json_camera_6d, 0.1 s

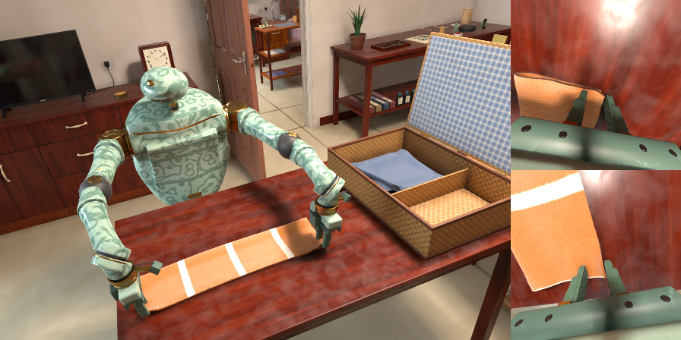R -307 374 975, 19 80 57, 38 47 -79, 31. L 213 222 1133, 1 85 53, 37 48 -79, 30. Base. Camera 1596, -10 -85 -51
{"right": {"position": [-0.307, 0.374, 0.975], "rotation": [0.905, -0.368, 0.216, 0.382, 0.475, -0.793], "gripper": 0.031}, "left": {"position": [0.213, 0.222, 1.133], "rotation": [0.928, -0.206, 0.312, 0.373, 0.485, -0.791], "gripper": 0.030}, "base": [0.000, 0.000, 0.000]}

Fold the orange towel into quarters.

{"right": {"position": [-0.309, 0.368, 0.973], "rotation": [0.901, -0.369, 0.226, 0.389, 0.460, -0.798], "gripper": 0.035}, "left": {"position": [0.212, 0.216, 1.130], "rotation": [0.925, -0.212, 0.317, 0.380, 0.475, -0.793], "gripper": 0.035}, "base": [0.000, 0.000, 0.000]}
